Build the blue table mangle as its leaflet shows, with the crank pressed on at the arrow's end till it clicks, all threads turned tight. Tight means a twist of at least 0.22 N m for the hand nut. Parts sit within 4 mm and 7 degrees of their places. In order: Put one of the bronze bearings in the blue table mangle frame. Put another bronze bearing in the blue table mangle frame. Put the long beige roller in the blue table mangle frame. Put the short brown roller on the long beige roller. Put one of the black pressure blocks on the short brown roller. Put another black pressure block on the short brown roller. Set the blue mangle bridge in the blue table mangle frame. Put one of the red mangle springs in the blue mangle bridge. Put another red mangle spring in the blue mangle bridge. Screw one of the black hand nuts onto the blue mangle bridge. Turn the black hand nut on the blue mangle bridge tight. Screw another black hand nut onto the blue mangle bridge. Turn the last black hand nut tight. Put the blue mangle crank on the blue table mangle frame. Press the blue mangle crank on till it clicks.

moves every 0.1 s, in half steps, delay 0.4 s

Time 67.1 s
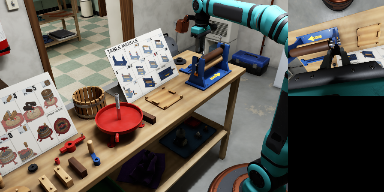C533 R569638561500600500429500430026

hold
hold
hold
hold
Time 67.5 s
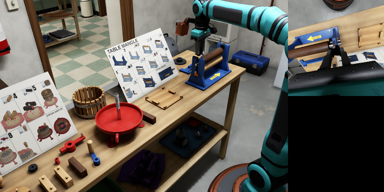C533 R569641561500600500429500430026

R502502498
R502506496500498498500
R502518496
R502526496
R502540498
R502544498
R500540498
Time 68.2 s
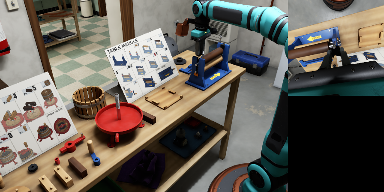C533 R569642561500600500429500429026

R500528498
R500514498
hold
hold
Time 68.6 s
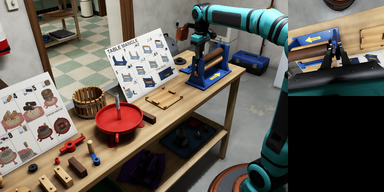C533 R569648561501600500430501429026

R500498498
hold
hold
hold
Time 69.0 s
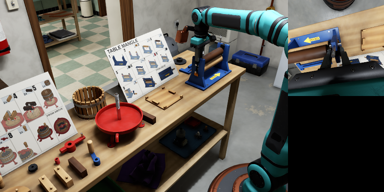C533 R569651561501600500430501429026

hold
R502496498500500500510
R502498498500500500507
hold
R500498498
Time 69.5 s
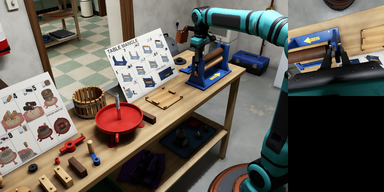C533 R569651561501600500430501429026

hold
hold
hold
hold
